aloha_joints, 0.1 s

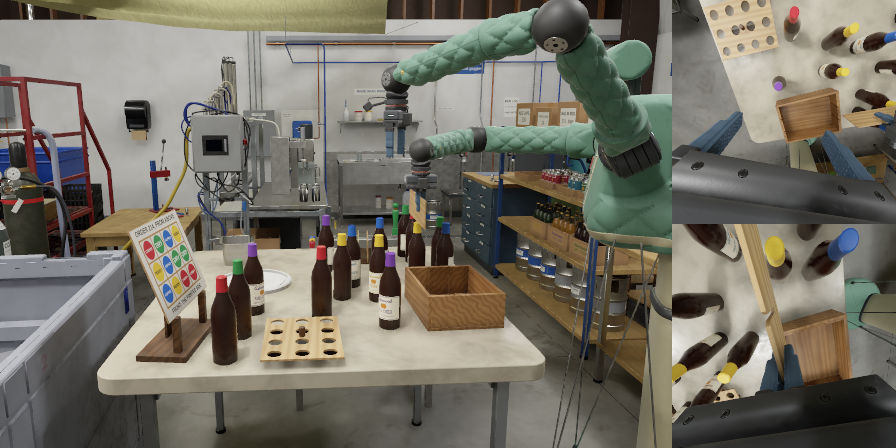R joints 90 21 -91 101 -91 88 -34, 723 87 319, 0 0 -100, -91 -41 0, 4. L joints -29 130 31 105 122 -77 32, 726 419 546, 0 0 -100, 0 -100 0, 110. Torso joints 922. Base. Camera 281 2020 667, 36 -91 -20, -93 -37 -1
[-0.509, 2.269, 0.533, 1.826, 2.130, -1.344, 0.551, 1.00, 1.566, 0.367, -1.595, 1.765, -1.586, 1.544, -0.589, 0.03, 0.922, 0.000, 0.000, 0.000]

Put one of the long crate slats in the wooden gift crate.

[-0.509, 2.269, 0.533, 1.826, 2.130, -1.344, 0.552, 1.00, 1.562, 0.287, -1.591, 1.777, -1.594, 1.542, -0.515, 0.00, 0.922, 0.000, 0.000, 0.000]
